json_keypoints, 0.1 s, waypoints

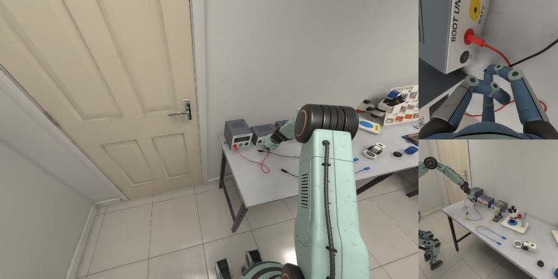R 581 -304 816, 42 -8 -91, -89 17 -42, 10, tips 0 27 98, 7 1 145, -4 2 144. Base. Camera 54 192 1498, 70 -16 -70, -22 -98 0
{"arm": {"points": [531.1, -294.8, 924.8, 594.4, -306.4, 822.4, 567.7, -301.4, 809.7], "thumb": [0.0, 26.8, 98.3], "index": [7.4, 1.4, 144.8], "middle": [-3.9, 2.5, 143.6]}, "base": [0.0, 0.0, 0.000]}

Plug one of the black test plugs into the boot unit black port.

{"arm": {"points": [532.8, -293.1, 923.7, 594.8, -305.2, 820.8, 570.4, -300.4, 809.2], "thumb": [0.0, 27.6, 99.0], "index": [2.6, 1.5, 142.8], "middle": [-4.0, 2.4, 144.3]}}
